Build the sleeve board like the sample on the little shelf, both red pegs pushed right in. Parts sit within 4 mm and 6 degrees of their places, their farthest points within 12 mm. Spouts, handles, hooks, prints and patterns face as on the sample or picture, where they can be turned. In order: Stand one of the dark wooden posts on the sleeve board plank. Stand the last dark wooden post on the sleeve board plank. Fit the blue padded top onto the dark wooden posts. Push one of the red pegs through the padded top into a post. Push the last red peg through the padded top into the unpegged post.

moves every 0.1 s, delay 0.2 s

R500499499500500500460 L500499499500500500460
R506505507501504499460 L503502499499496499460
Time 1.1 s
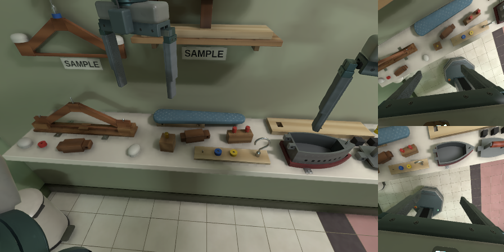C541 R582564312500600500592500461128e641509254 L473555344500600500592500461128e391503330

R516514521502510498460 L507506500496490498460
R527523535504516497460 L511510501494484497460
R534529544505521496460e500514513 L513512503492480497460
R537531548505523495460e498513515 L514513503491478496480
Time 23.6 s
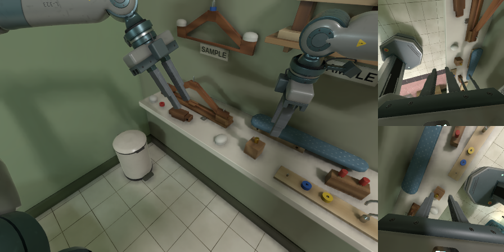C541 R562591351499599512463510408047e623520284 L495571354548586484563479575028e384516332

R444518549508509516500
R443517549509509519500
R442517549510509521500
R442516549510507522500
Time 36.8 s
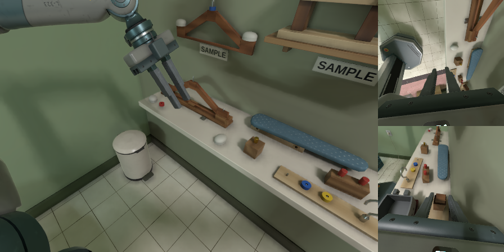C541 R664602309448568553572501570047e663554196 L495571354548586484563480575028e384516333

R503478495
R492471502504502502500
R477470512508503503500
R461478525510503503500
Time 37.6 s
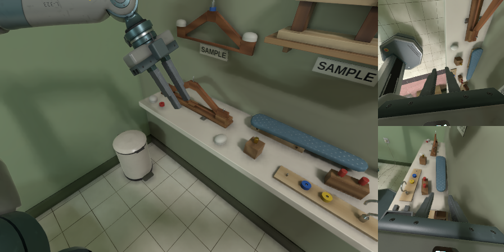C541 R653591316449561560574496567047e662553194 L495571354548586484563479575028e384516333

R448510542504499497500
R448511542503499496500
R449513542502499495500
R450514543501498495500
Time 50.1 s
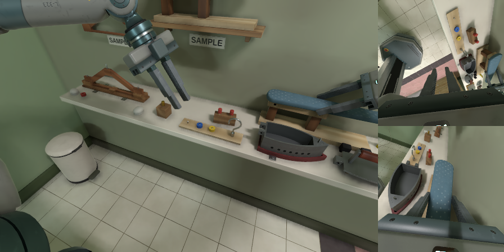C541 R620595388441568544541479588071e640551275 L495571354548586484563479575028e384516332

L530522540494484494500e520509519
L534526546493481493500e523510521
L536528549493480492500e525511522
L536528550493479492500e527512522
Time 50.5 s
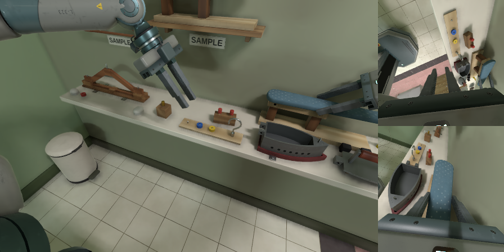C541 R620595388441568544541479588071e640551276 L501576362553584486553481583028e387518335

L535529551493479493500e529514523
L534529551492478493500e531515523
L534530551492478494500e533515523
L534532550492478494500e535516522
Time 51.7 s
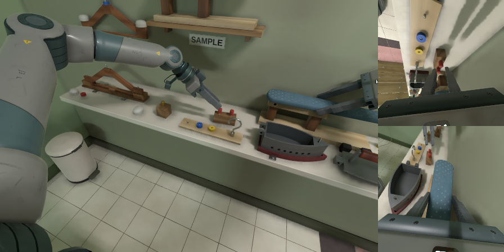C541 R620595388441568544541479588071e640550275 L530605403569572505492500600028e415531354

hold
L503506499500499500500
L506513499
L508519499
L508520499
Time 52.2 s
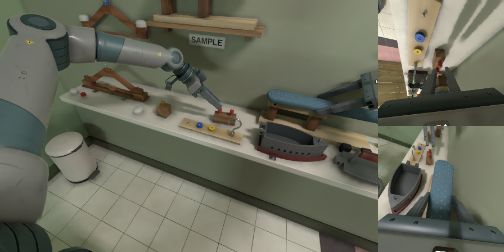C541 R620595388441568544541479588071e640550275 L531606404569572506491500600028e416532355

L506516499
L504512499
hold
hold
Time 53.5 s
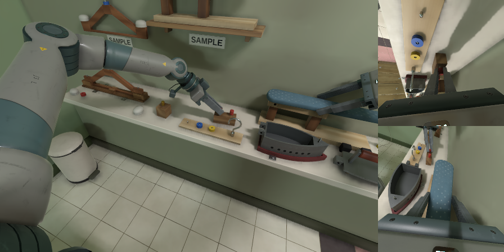C541 R620595388441568544541479589071e640550275 L534614404569572506491500600015e419535356

L500462499
L500469499
L500481499
hold
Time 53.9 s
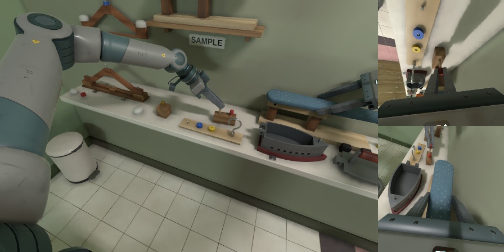C541 R620596388441568544541479589071e640551275 L534604404569572507490500600015e418530355

hold
L500499499
hold
L501498497498498499500
L504496495493494496500
L506493492488490494500
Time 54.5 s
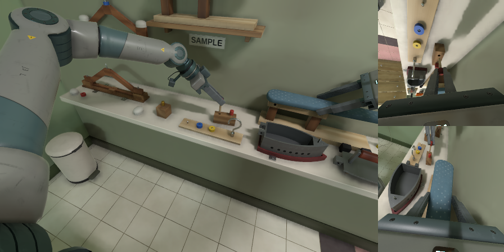C541 R620596388441568544541479589071e640550275 L534602404569572506491500600015e418529354

L508491491484487492500
L508490490482486491500
L509490490481486490500
L509491490481486490500
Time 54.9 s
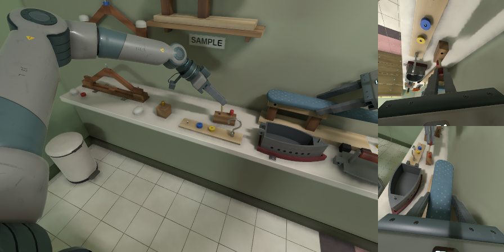C541 R620596388441568544541479589071e640550275 L535601402572569505482511598015e417529354

L509491490481486490500
L509491490482486491500
L509492491482485491500
L509492491482485491500
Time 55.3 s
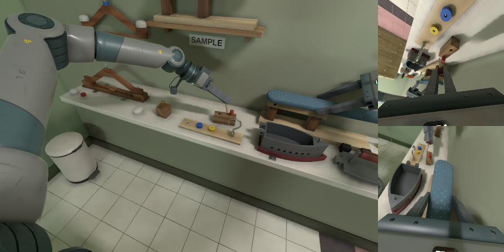C541 R620596388441568544541479589071e640550275 L538598399579562503470534589015e415531354

L509492491481485491500
L509492491481486491500
L509493491481486491500
L509493492482485491500
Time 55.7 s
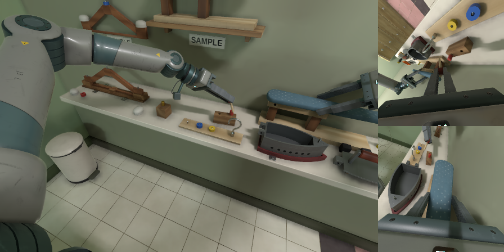C541 R620596388441568544541479589071e640550275 L541595396584554505460554574015e413532354

L509493492482485491500
L508493492482485491500
L508494491482485491500
L508495491482485491500
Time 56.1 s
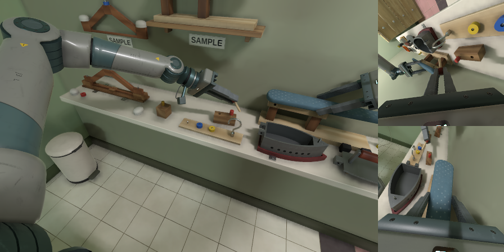C541 R620596388441568544541479589071e640551275 L544593394588547509456572554015e412533354

L509495491482485491500
L509495491482485491500
L509495490482485491500
L509495490482485491500
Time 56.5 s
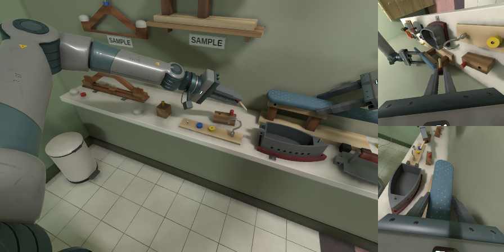C541 R620596388441568544541479589071e640551275 L547592391590541515457585530015e411534354

L509496490481485491500
L509496490481485491500
L509497490482486491500
L510497490482486491500
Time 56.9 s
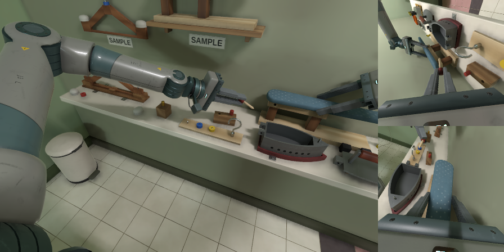C541 R620596388441568544541479589071e640551275 L550590389591535523463593505015e411535354

L510498490482485492500
L511498489482485492500
L510498488482485492500
L509499490485487493500
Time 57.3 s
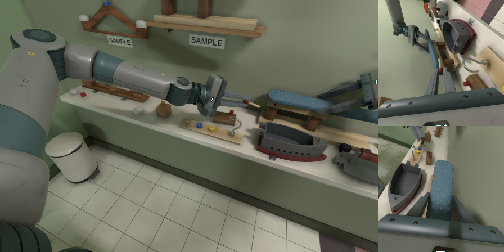C541 R620596388441568544541479589071e640551275 L553590386590532530473594480015e413539355

L505499493490492495500
hold
hold
L500499500
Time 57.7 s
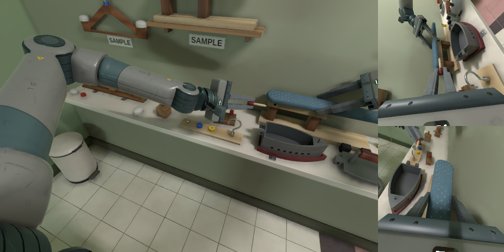C541 R620596388441568544541479589071e640551275 L556590383587531538486590460015e416543357

hold
L501499499499499500500
L504499496494495498500
L507499492489491495500
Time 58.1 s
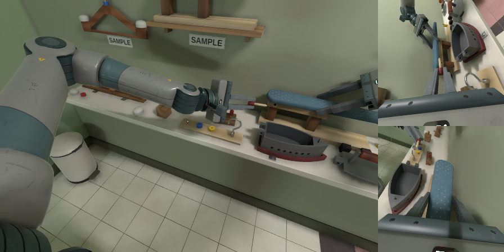C541 R620596388441568544541479589071e640551275 L556590383587531538486590459015e416543357

L511500490484487493500
L512500488483485492500
L514500488482485491500
L514501488482485492500
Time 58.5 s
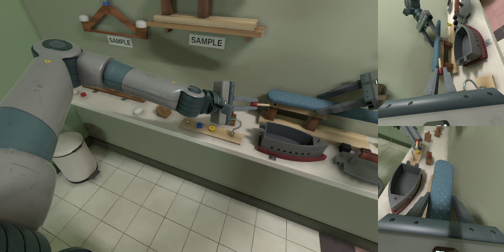C541 R620596388441568544541479589071e640551275 L558590381585531543495585448015e419544358

L515501488482485491500
L515502488481484492500
L516503487481484492500
L517502487482485492500
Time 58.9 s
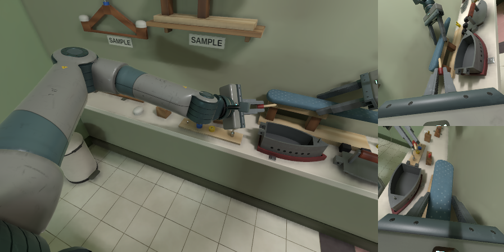C541 R620596388441568544541479589071e640551275 L563590377580533550513572432015e426549360

L519503488482485492500e536513504
L520503489482485492500e539513503
L521504489481485492500e541512501
L522504489481485492500e540514500
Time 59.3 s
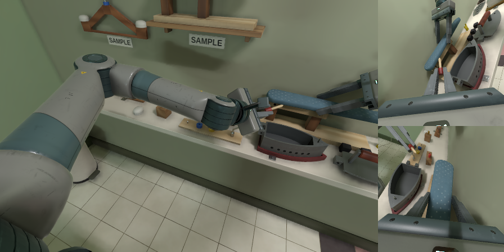C541 R620595388441568544541479589071e640550275 L568591373574537556531555423015e437554362

L523505489482485492500e543513498
L524506490482485492500e542516497
L526506491482484492500e543514496
L527507491481485491500e542516494
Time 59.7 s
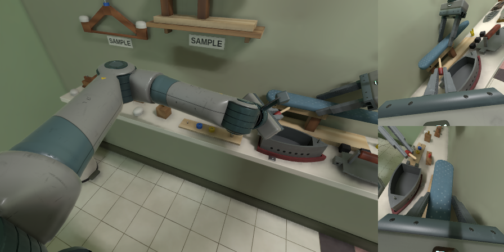C541 R619596388441568544541479589071e640551275 L576593370568543560549535420015e450559362

L529506492482485491500
L531506493482485492500
L533508494482485492500
L534508495482485492500
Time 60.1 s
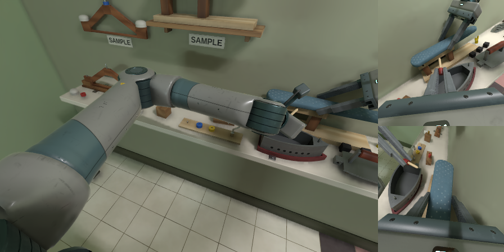C541 R619595388441568544541479589071e639550275 L586595367561551561566511426015e467564360

L536509496481485491500
L537509498482485491500e542515484
L539510499482485491500e543513482
L540509500482485492500e544510480
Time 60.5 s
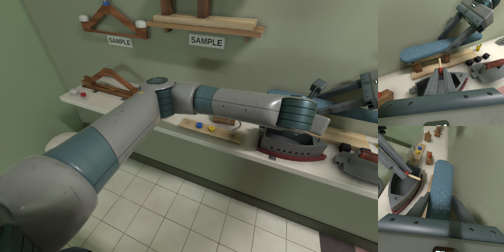C541 R619595388441568544541479589071e639550275 L596598366556557560577492436015e478568356

L538508501484486493500
L533508501486488494500
L522505501491493495500
hold
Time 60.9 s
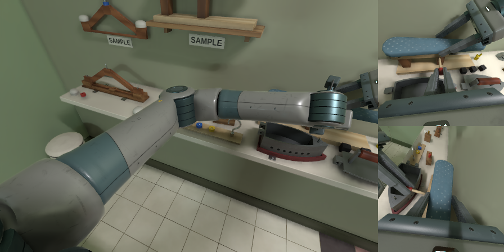C541 R619595388441568544541479589071e639550275 L609601367551564557584475453015e492571350

hold
hold
hold
L499500499
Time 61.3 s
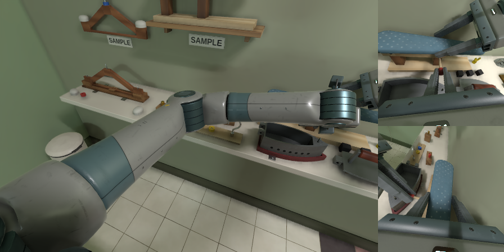C541 R619595388441568544541479589071e639550275 L613602367551566555585469458015e497573347

hold
L499500500
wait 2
L500499503499499500500
L502498506
L504498508
L504498509
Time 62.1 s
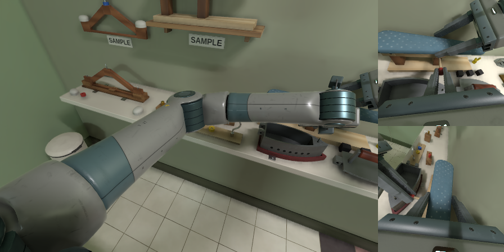C541 R619595388441568544541479589071e639550275 L613603367551566555585469458015e497573347

L503498510
R499504497498500500500 L503498510501499500500
R498505496498499500500 L503499511
R497506495497499500500 L503500512
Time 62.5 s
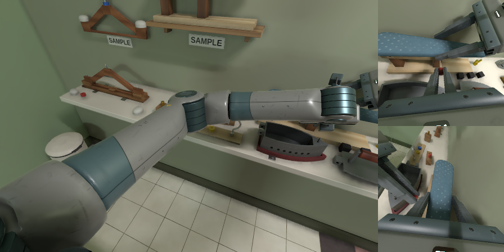C541 R619596388441568544541479589071e639550275 L615602370550566555586469459015e498573347

L502500511
hold
hold
hold
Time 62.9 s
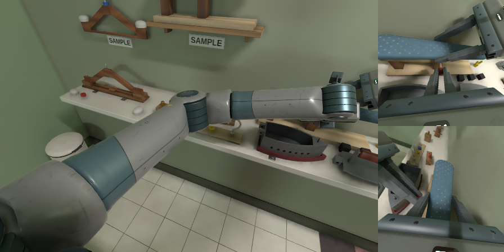C541 R619596389441568544541479589071e639550276 L616602372550566556586469459015e499572346

L499500505
hold
R498505496 L499500504
R498505497498500500500 L499500503
R499504497 L499499501500499500500
R500503498499500499500
L498499500500499500510
L498500500500500500509
hold
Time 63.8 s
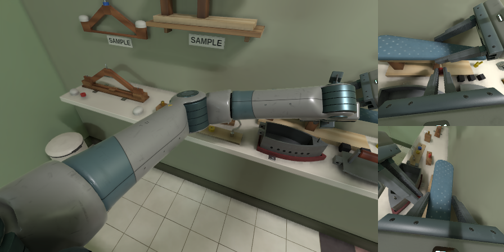C541 R619596388441568544541479589071e639550276 L616602372550566556586469459015e499572346

L499499499
L497499494e501499500
L492500485e499501501
L490501480e496502502
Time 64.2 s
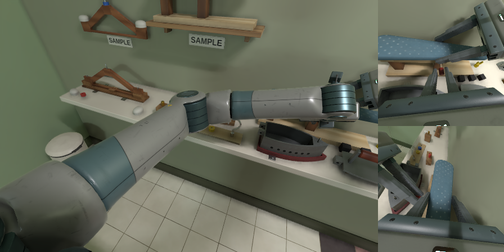C541 R619595388441568544541479589071e639550275 L616602372550566556586469459024e499572346

L490501481
L493501487
hold
hold
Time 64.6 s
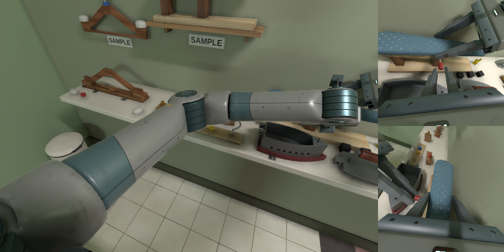C541 R619595388441568544541479589071e639550276 L614602368550566556586469459024e498573347

hold
L498499499500500500476
hold
hold
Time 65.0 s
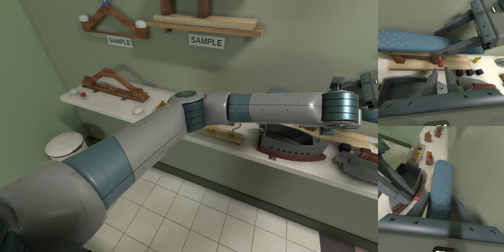C541 R619596388441568544541479589071e639550275 L613603366550566556586469459024e498573347

hold
L500499502
R499504497 L502499505
R498505497498500500500 L503499508500499500500
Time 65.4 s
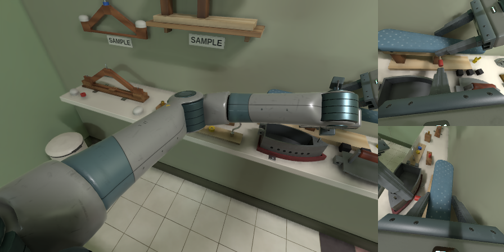C541 R619596388441568544541479589071e639550275 L613603366550566556586469459000e498573347

R497505496 L503499510
R497506495497499500500 L503499511
L504499516
L505499518
